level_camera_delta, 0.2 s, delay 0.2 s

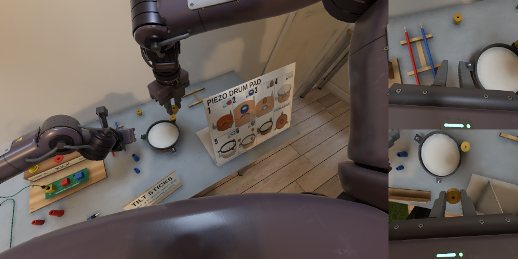R -67 387 328, 1 100 0, 67 -1 74, 26. L -264 514 306, -8 78 62, 99 -1 13, 20. Base. Camera 1426, 0 85 53, 100 0 0

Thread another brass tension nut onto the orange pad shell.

R495528482500471500494 L519499520503527499504 B500500500
